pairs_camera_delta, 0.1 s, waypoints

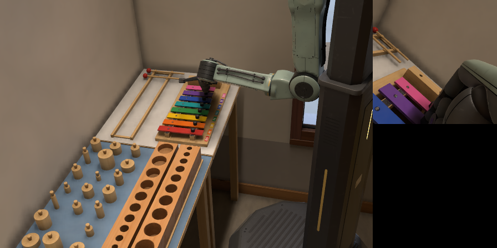R 81 -141 1858, 8 60 79, 5 -80 60, 0, tips 27 52 97, 23 56 148, 7 53 90, -13 48 80. Base. Camera 1814, -8 -80 -60

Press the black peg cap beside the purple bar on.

position x=+1 y=+8 z=+6 rotation rx=-2.0 ry=+0.7 rz=-0.6 thumb thumb_x=+0 thumb_y=+1 thumb_z=+0 index index_x=-1 index_y=+3 index_z=+1 middle middle_x=+0 middle_y=-1 middle_z=+1 ring ring_x=+0 ring_y=+0 ring_z=+0 | base forward=+1 left=+0 turn_left=+0.0
